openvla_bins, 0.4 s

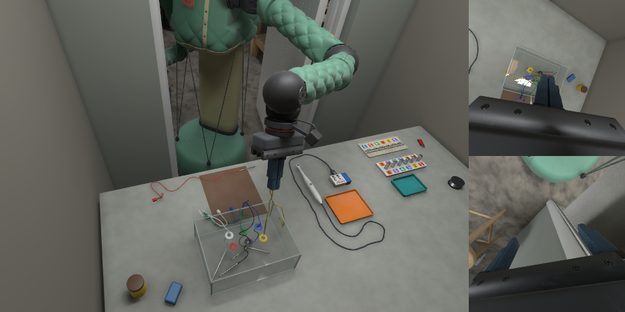R -405 -299 1637, -2 79 61, 98 15 -16, 110. L 90 64 698, -6 94 34, -85 13 -51, 1. Camera 1678, 6 -69 -72

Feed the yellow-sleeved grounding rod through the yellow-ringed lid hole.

128 128 128 128 128 128 255 130 132 130 128 128 128 7
